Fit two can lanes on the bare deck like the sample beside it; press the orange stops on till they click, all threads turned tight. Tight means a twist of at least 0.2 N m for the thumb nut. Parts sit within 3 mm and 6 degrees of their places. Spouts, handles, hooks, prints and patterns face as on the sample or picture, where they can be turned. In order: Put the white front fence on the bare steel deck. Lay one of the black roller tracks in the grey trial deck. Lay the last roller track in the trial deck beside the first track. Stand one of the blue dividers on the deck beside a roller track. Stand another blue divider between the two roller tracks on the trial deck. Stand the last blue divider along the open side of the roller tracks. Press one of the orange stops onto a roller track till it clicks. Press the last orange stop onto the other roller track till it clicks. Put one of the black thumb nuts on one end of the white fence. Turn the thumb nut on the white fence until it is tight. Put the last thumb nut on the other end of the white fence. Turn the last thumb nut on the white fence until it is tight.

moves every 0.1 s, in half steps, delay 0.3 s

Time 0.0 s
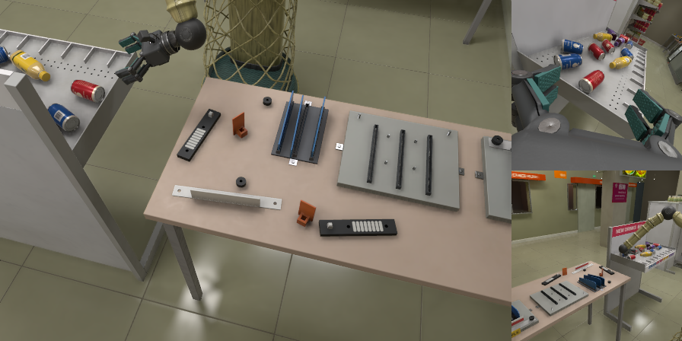C556 R396705486408540494491494599112e415597568

hold
R500496500
R500486500e500486500
R500472500e500472500
R502460501e500462500
R502452501e501456502
R500448500e501452504
R500454500e501456502
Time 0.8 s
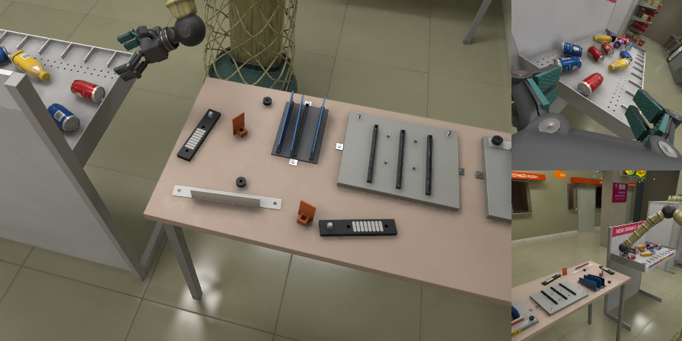C556 R396699486408540494491494599112e415591568

R500460500e500460500
R500460500e500460500
R500464500e499462498
R500460500e500460500
R500460500e500462500
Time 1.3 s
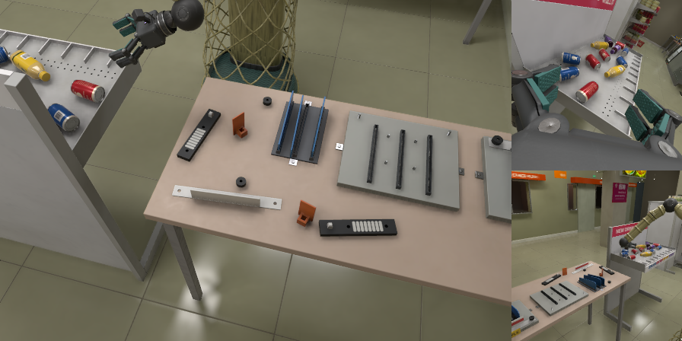C556 R396685486408540494491494599112e415579569

R500460500e500462500
R501462502e500462500
R501462502e500462500
R502462499e500462500
R502462499e499462498
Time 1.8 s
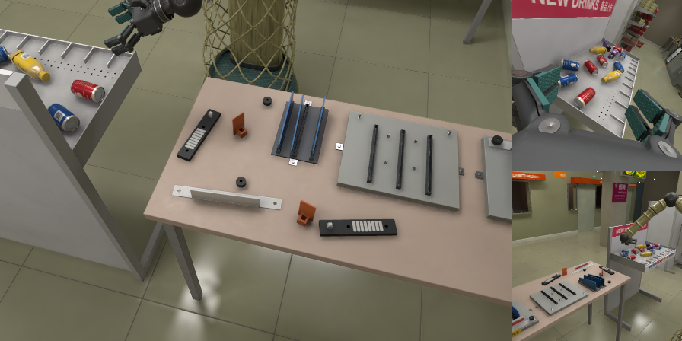C556 R396675486408540494491494599112e415568569

R500468500e499464496
R500480500e499476496
R500492500
hold
hold
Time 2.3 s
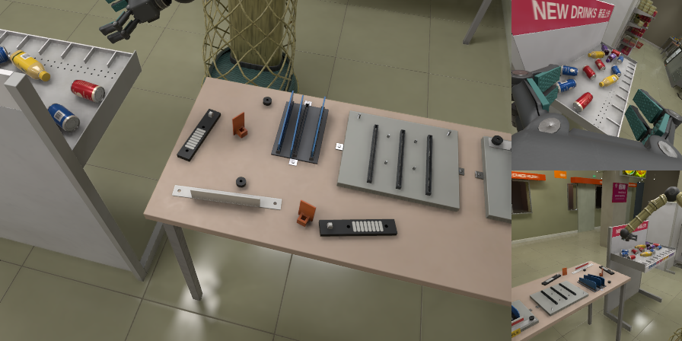C556 R396667486408540494491494599112e415559568

hold
hold
B501500501
B503500507
B507500517
B512500529
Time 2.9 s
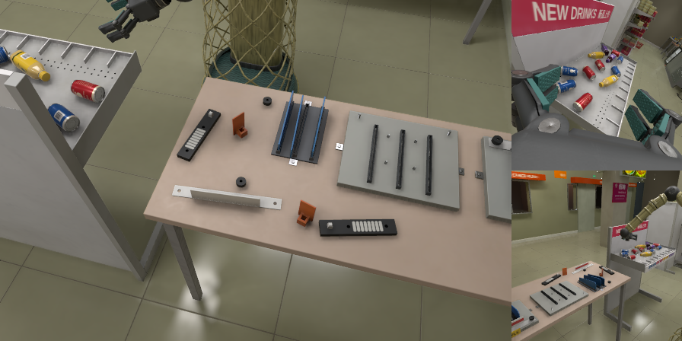C556 R396667486408540494491494599112e415559568

R505502496 B516501539
R505502496 B520501549
R506500498 B524501556
B527502562
B530502570
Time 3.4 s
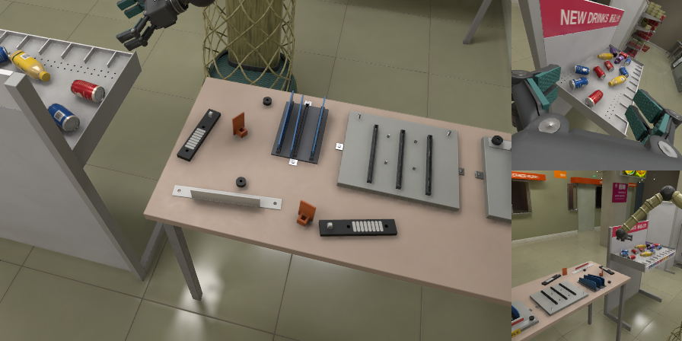C556 R420667469410540483479494598112e429559553

R506500498 B532502573
R504500499 B533502576
B533502578
B533503578
B532503576
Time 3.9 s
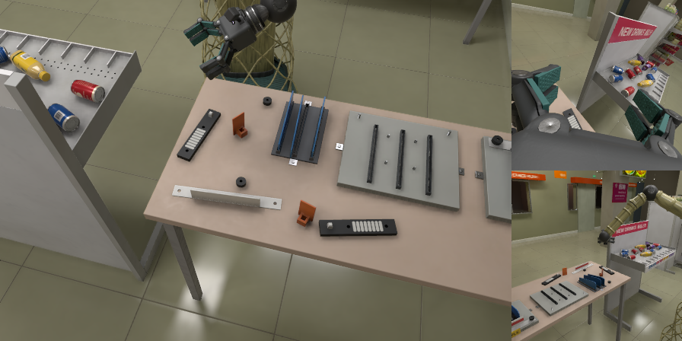C556 R471667445416540463457494590112e464559525

B530502571
B529502566
B527502561
B523502553
R498498501 B519501544
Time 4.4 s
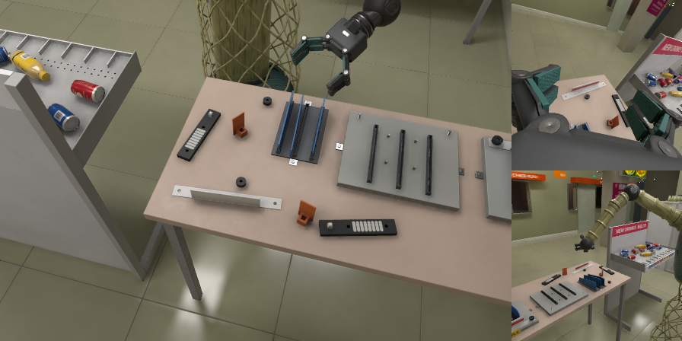C556 R538667432430540440433494574112e507560508

B514501534
R494496502 B510501525
R494498502 B506501514
R496500499
hold
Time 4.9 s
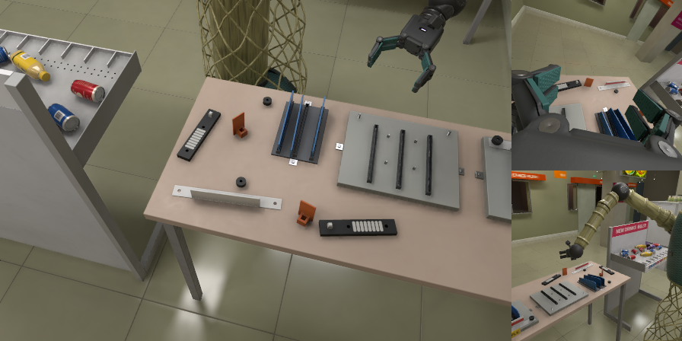C556 R579667434442540429421494562112e533559504

hold
hold
hold
hold
hold
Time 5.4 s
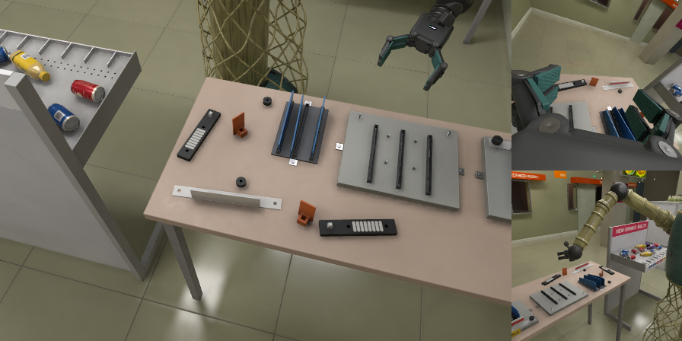C556 R581667435443540428420494560112e533559503

hold
R477512492511492501460 B500500500
R450526479521480502460
R422536468532470501460e403468451
R408542462537464500460e377470439
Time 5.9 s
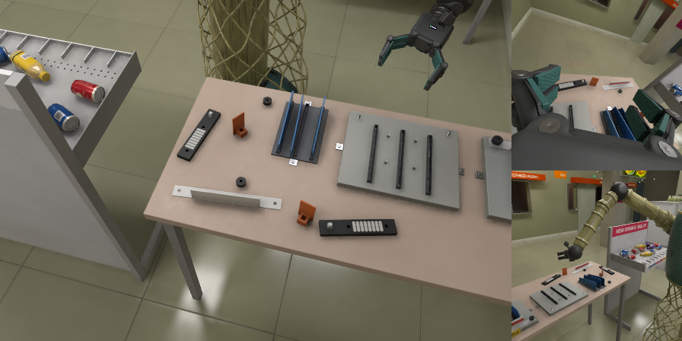C556 R580668434444542428419492558108e532558502

R401548458540458501463e362474439
R401550459538454502500e356480445
R402550461535452500500e351488451
R401548459533450499500e344496455
R397550459531448500500e343506461
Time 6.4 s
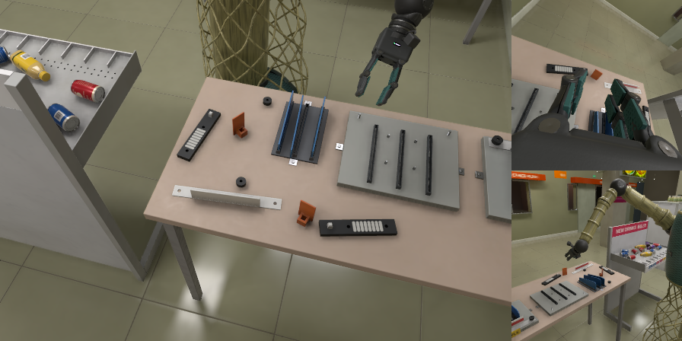C556 R559679425466562429406478526030e500551488

R399550460527448499500e348514470
R401548459524446497500e350520478
R402548461521444494500e363524485
R404544461519446493500e384522493
R408544462515448494500e432512501
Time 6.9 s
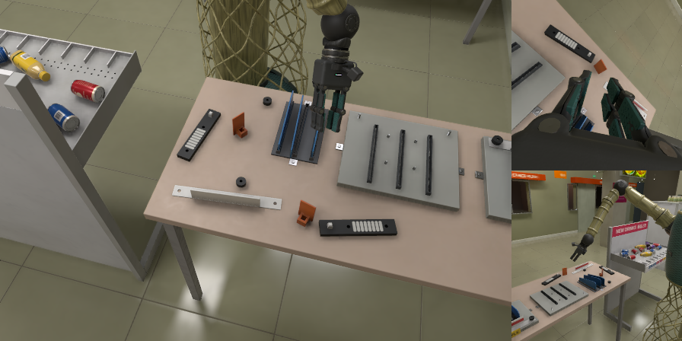C556 R532693414498581441406478473030e459554479

R419540465510452493500e489496505
R431532468506458492500e549484503
R435528470506460490500e572492498
R424534467505454488500e537524483
R409544464504448486500
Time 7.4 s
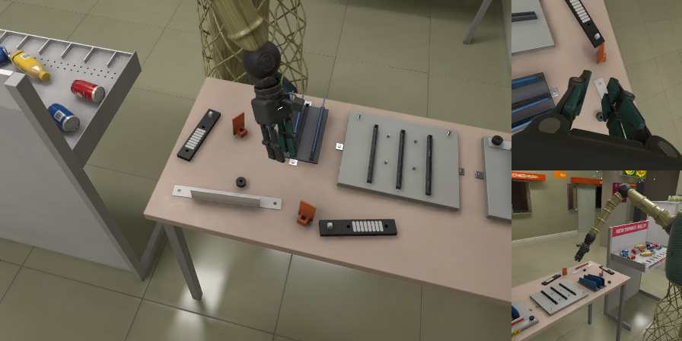C556 R505706403530587461433491427030e448555479

R404546461501448483500
R409544466501450481500
R432532474500460485500
R456520483499472490500
R482508495498486494500
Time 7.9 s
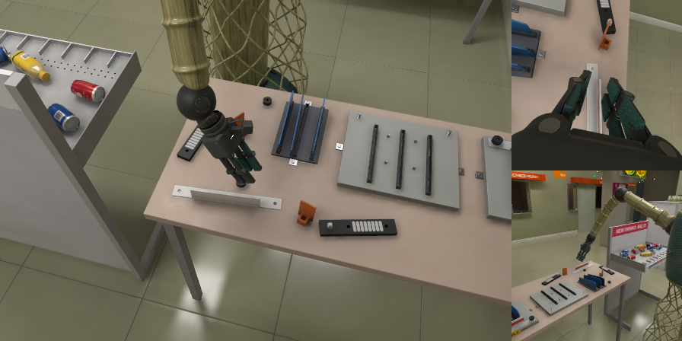C556 R481718393555582484473500404030e444570471

hold
hold
hold
R502498501
hold
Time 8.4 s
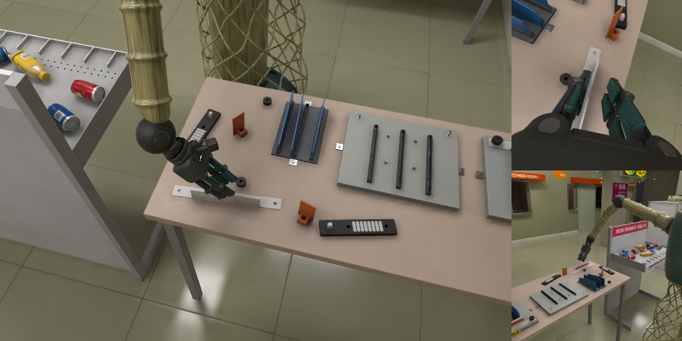C556 R474721391561579492486501401030e440578469

R502512499
R511534501499502498500
R518550503
R518550505
R512538505
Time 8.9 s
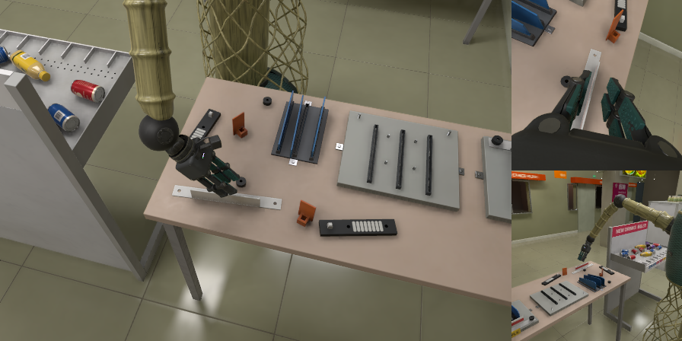C556 R476723391561579491485500401030e440581468

R505524505e492526494
R501510502
R498504501
hold
R502498501500500500470
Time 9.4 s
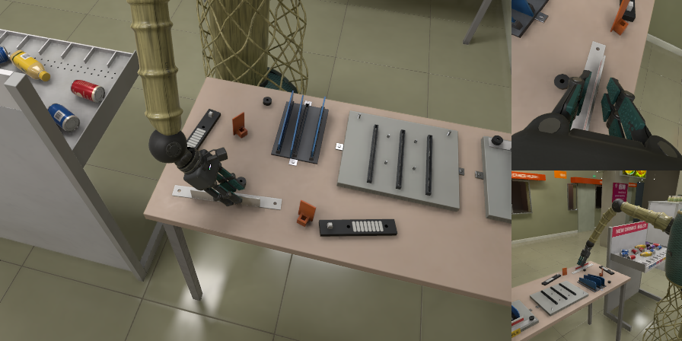C556 R478733392561579491485500401030e440589466

hold
hold
hold
hold
hold
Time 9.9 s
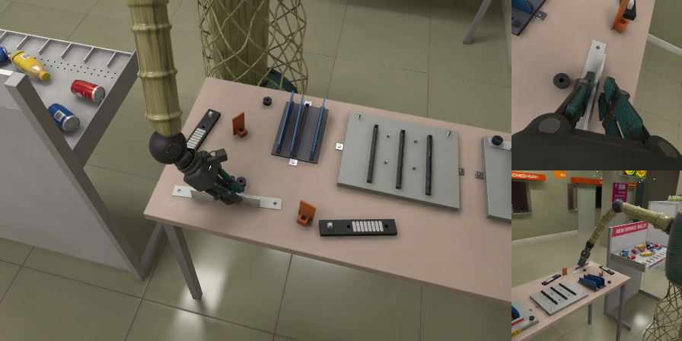C556 R478733392561579491485500401003e440589466

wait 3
R501498502
hold
hold
R508470506
R522444510
R555440526
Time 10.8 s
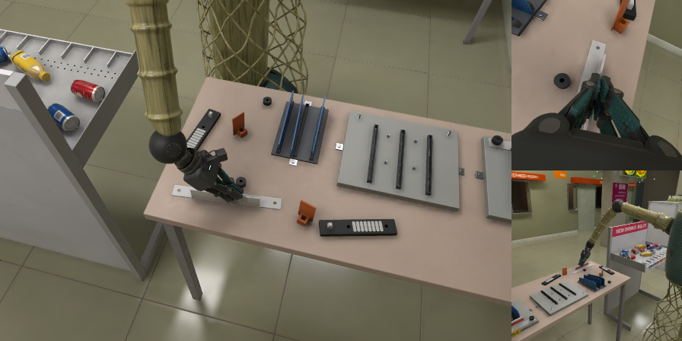C556 R478733392561579491485500401003e440588466

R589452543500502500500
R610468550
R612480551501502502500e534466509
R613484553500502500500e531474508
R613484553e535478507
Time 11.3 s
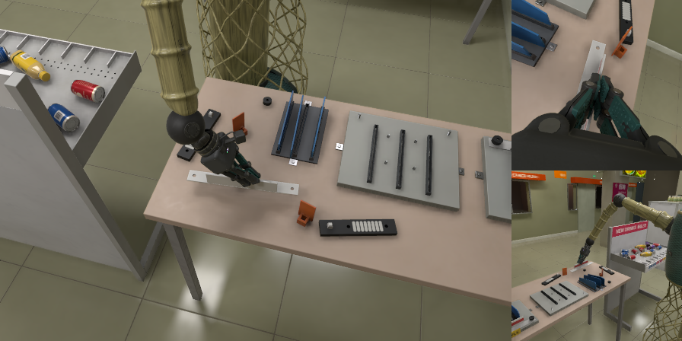C556 R499720401561579489483500401003e446574470

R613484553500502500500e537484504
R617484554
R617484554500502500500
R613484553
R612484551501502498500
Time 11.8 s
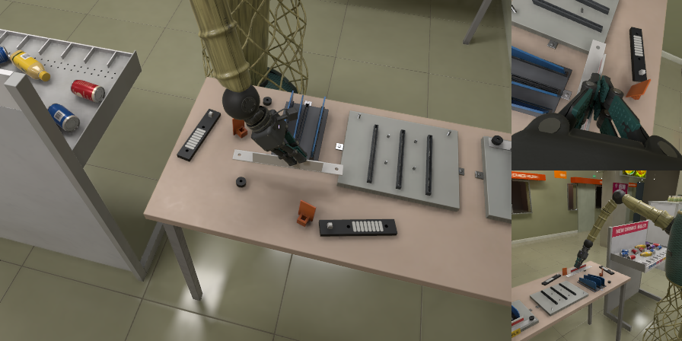C556 R527717414560579488481499402003e456568472

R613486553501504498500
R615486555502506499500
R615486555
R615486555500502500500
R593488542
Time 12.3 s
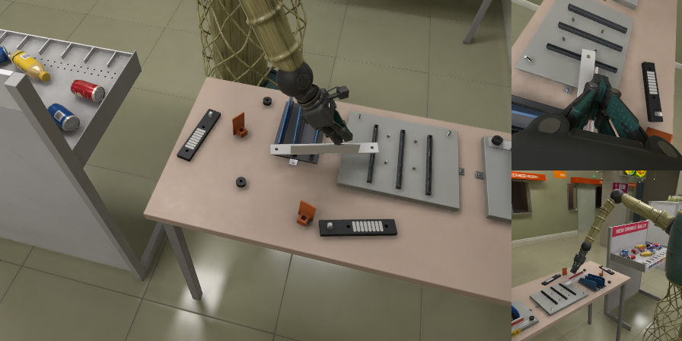C556 R558713427560579486478500402000e466568472

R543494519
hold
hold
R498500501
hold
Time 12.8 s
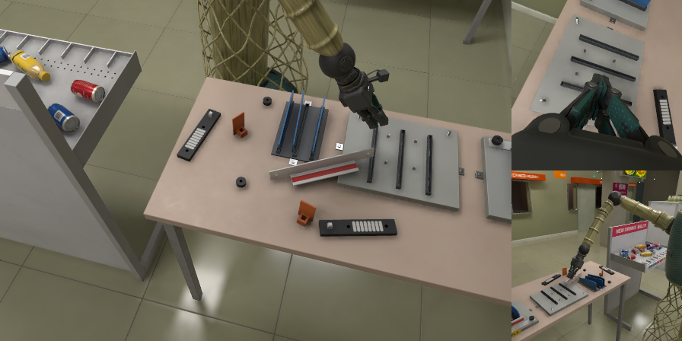C556 R577711436560579486477500403000e471572471

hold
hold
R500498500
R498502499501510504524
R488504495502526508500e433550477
